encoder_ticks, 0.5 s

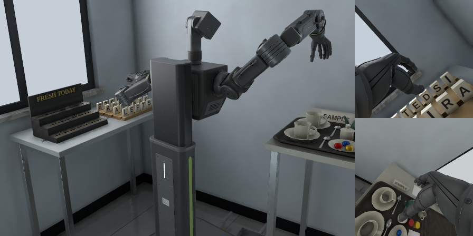R joints 33 131 -11 104 129 -69 3, 361 -438 420, 0 0 -100, 100 0 0, 81, tips 13 -10 103, 18 89 104, 3 90 105, -11 90 102, -24 88 86. L joints -34 53 49 99 -11 -74 74, 271 775 144, 1 64 -77, 0 -77 -64, 43, tips 13 -11 105, 20 -65 106, 5 -67 105, -8 -33 56, -18 -32 50. Torso joints 677. Base. Camera -1222 -1163 713, 67 67 -32, 70 -71 -3
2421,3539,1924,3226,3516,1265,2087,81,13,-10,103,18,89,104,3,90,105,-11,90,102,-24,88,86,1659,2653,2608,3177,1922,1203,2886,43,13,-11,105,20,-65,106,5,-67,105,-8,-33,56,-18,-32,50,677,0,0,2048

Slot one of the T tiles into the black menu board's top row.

2421,3539,1924,3226,3516,1265,2087,81,13,-10,103,18,89,104,3,90,105,-11,90,102,-24,88,86,1553,2451,2738,3392,1958,1124,2818,21,13,-23,104,20,-55,105,5,-56,105,-9,-33,56,-18,-32,50,677,0,0,2048
